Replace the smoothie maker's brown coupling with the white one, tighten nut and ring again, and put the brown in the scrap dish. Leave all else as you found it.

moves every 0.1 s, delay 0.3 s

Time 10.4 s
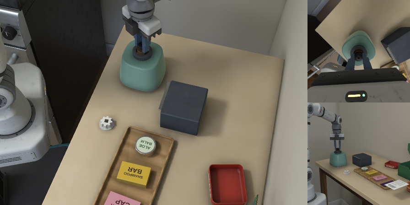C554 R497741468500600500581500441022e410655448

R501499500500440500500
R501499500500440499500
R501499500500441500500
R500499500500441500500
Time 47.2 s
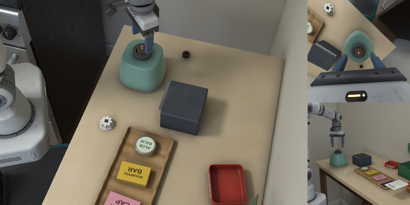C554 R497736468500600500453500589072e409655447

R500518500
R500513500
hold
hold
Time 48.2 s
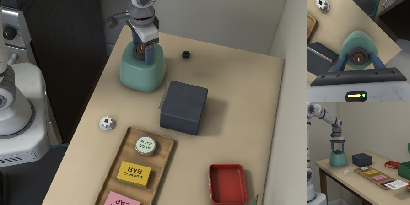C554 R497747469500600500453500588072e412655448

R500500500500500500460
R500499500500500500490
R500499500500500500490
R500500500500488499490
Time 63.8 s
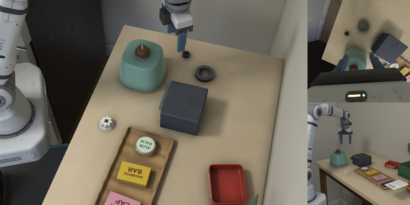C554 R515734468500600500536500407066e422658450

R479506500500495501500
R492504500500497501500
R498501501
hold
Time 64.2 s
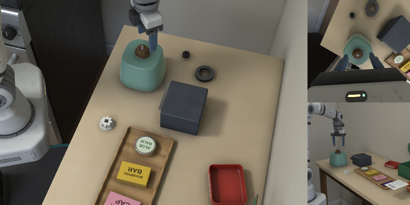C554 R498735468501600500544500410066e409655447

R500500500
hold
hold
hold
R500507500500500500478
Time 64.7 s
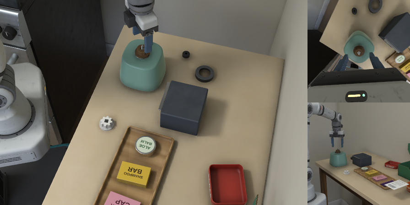C554 R497736469500600500545500411066e408654447

R500514500500499500500
R500518500
R500517500
R500514499
R500510500
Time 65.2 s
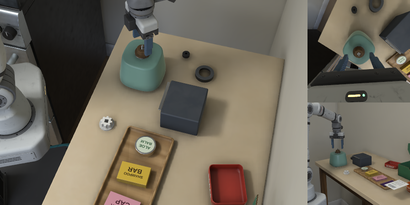C554 R497740469500600500546500411066e410655448

R500505500
hold
hold
hold
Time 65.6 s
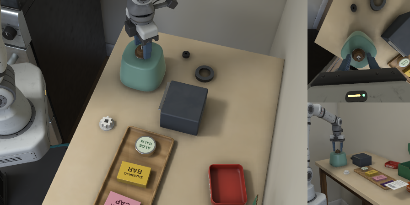C554 R497745469500600500546500411044e411655448

hold
R500500500500500500460
R500500500500500500460
R500500500500500500460
R500500500500500500460
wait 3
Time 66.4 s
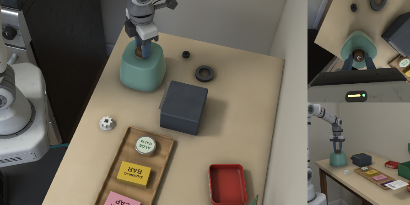C554 R497745469500600500546500411033e411655448

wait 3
R500492500
R500484500
R499479500500502500500
R500478499500504500500
R502478496500507500500
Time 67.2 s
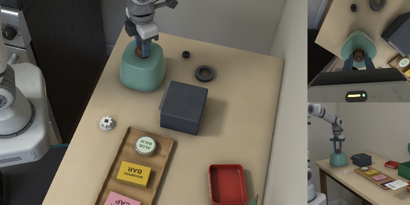C554 R497742469500600500546500411033e410655448

R506479490500509500500
R514486475500510500500
R523492461500510500500
R529497451500510500500
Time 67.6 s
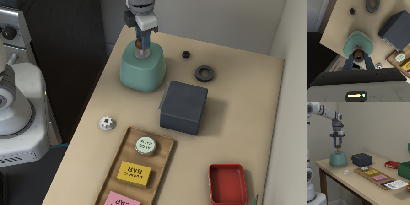C554 R498733467500600500538500408033e408654447

R531499448499510500500
R531500447499510500500
R532500447499510500500
R531500447500510500500
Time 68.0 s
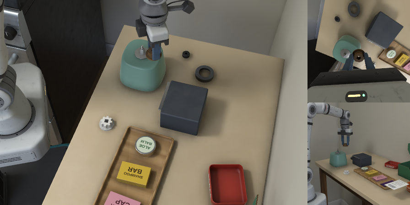C554 R508731449500600501525501403033e416656444

R531500448500510499500
R531500447500510499500
R531500448499510500500
R531500447499510500500
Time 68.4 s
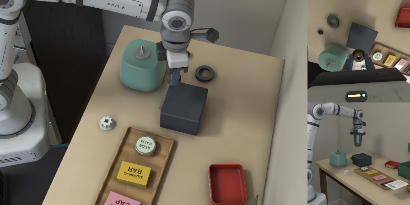C554 R521731428500600501511501401033e429660439

R531500448499510500500
R531500447500510499500
R531502448500510499500
R531508449500510500500
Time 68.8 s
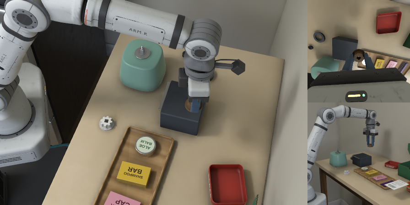C554 R533731407500600500497500400033e443669430

R529516451499510500500
R526529456499510500500
R521540463499510500500
R516548475500510499500
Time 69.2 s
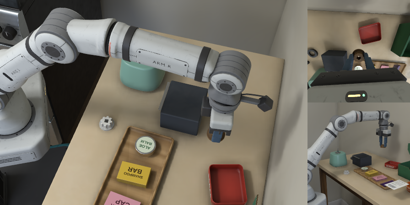C554 R546734386500600501483500401033e459684418

R510551484500510499500
R504541493500510499500
R501529497500509500500
R501514499500506500500
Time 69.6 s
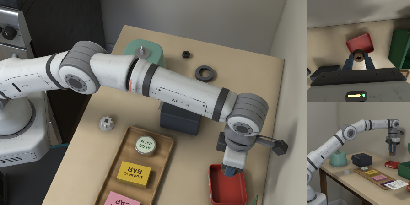C554 R553752375500600500469500405033e467696411

R500505500
hold
hold
hold
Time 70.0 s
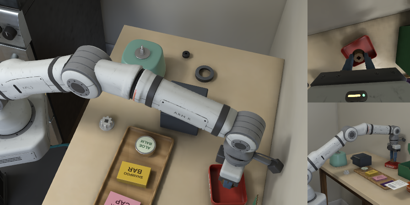C554 R553760374500600500461500408033e468697411

R499507499
R497514499
R497520499
R499520499
R500517500
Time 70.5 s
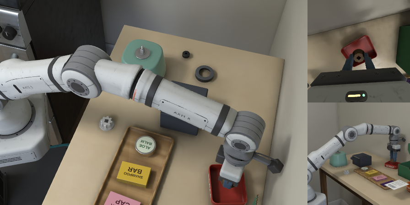C554 R553762374500600500461500408033e467697410

R500511500
R499505500
hold
hold
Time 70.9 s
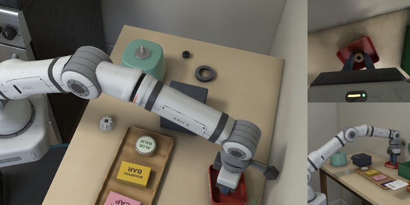C554 R553769374500600500461500408033e468697410

R500501500500500500513
hold
hold
hold
hold
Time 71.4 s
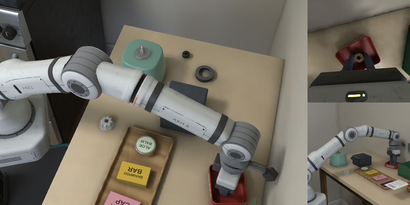C554 R552770374500600500461500408033e468697410

R500499500
R500494500
R500485500
R497473502500501500500
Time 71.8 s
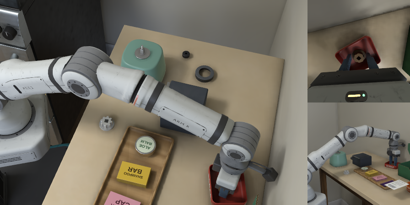C554 R552770374500600500461500408046e468697410

R491463506500502500500
R480464513500502500500
R465476521500502500500
R455489527500502500500
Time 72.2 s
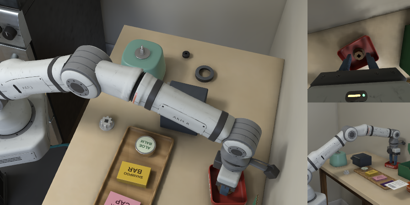C554 R552763374500600500460500408046e466694411

R450496530500503500500
R449498531
R449500532500502501500
R449500532500502501500
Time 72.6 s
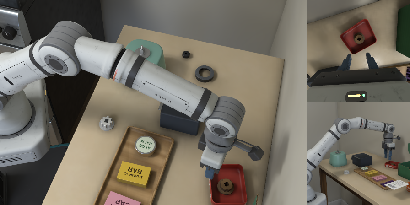C554 R538755383501600500458500409046e450676419

R450500531500503501500
R450500530
R449500531501502500500
R449500531501503500500
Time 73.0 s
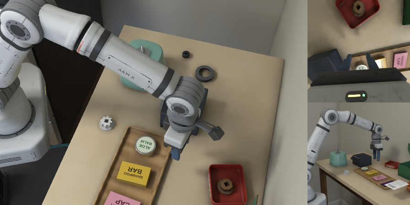C554 R517755395501600499455500411046e432663428

R449500531
R450500531500502501500
R450500531500502501500
R454506528500503501500
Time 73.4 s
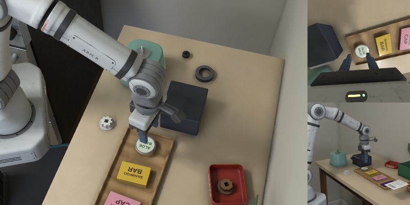C554 R497754408501600500451500413046e413656436

R461518524
R473526517501502501500
R485525509501502500500
R495518503500503500500
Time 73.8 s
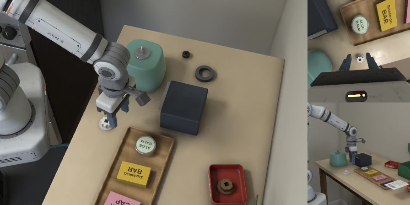C554 R477756419501600499449500414046e397653442

hold
hold
hold
hold
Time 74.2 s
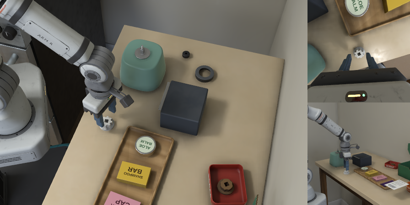C554 R472765423500600500446500416046e397653442

R500500500
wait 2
R500507499500499500500
R500514499
R499516499
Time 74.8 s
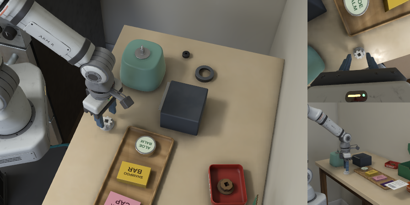C554 R472765423500600500446500416046e397653442

R499511500
R499506500
hold
hold
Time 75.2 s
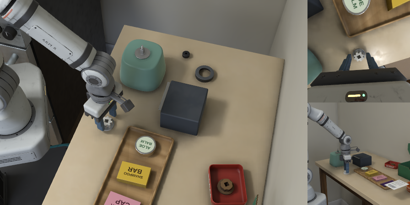C554 R471770422500600500447500415046e401653441

hold
R500499500500500500460
R500500500500500500460
R500500500500500500460
R500500500500500500460
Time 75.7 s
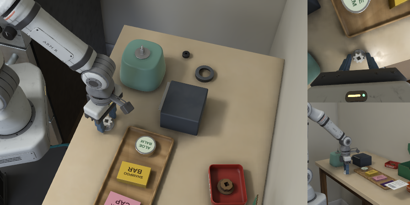C554 R471771422500600500447500415046e401653441

R500500500500500500466
hold
hold
hold
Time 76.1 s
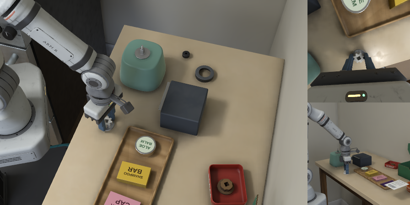C554 R471771422500600500447500415033e401653441

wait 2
R500490500500495500500
R500478500500490500500
R501462502500482500500
R502452505500477500500
R506446511500473500500
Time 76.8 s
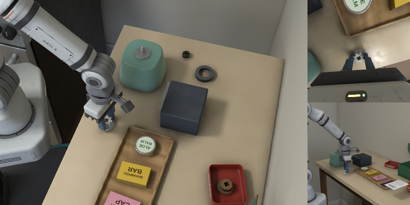C554 R471767422500600500452500412032e398653441

R509446517500472500500
R514451526500472501500
R519459534501473501500
R524471542501473500500
